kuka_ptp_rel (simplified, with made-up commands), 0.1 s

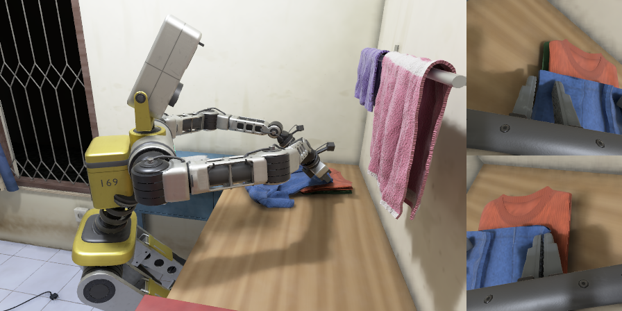R joints 92 2 -102 57 -117 47 67, 671 57 61, 68 22 -70, 14 -97 -17, 2. L joints 84 42 -90 70 -95 36 26, 686 219 54, 67 -33 -66, -18 -94 29, 24. Torso joints 248. Base. Camera 69 -918 563, 22 91 -36, 97 -24 1

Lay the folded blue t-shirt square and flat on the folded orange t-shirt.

R: GRIP(0.4)
L: PTP_REL {A1 0.06, A2 -0.03, A3 -0.07, A4 0.23, A5 -0.26, A6 0.01, A7 0.43}
L: GRIP(17.8)
